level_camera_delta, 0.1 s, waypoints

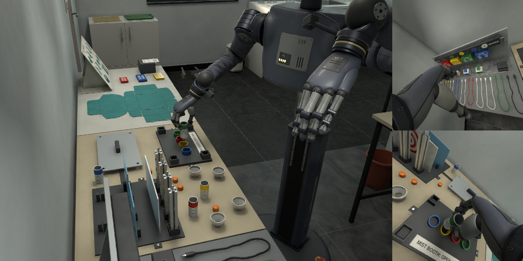R -48 706 1335, 0 100 -1, -93 0 -36, 24, tips 15 26 124, 24 65 126, 6 66 125, -10 43 56, -22 41 51. L 237 313 615, 0 100 0, 70 0 71, 96, tips 15 12 123, 21 -106 124, 4 -106 125, -13 -107 122, -28 -104 102. Base. Camera 1638, 0 48 88, 100 -1 0

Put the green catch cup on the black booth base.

R486508547500501500486t502515496i499491498m500492497r500500500l501499501 L500501499 B500500500
